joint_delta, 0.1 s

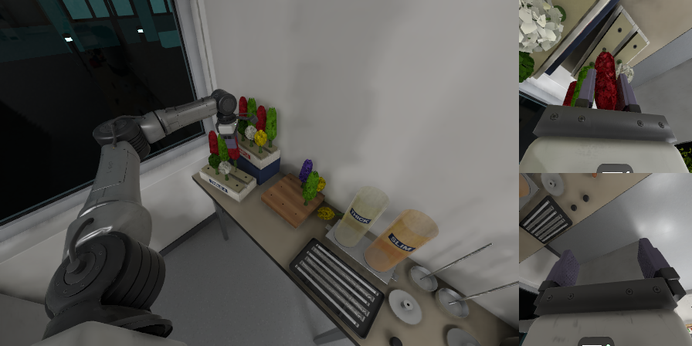R joints 114 38 -98 90 -71 97 -128, 550 -204 401, 0 0 -100, 0 -100 0, 94. L joints 100 96 -98 84 92 -88 -43, 355 702 234, 8 -4 -100, -51 -86 0, 31. Torso joints 324. Base. Head 66 45. Camera 193 74 696, 29 64 -71, 91 -41 0

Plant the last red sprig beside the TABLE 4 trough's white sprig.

L499503500503500502501493 B500500500
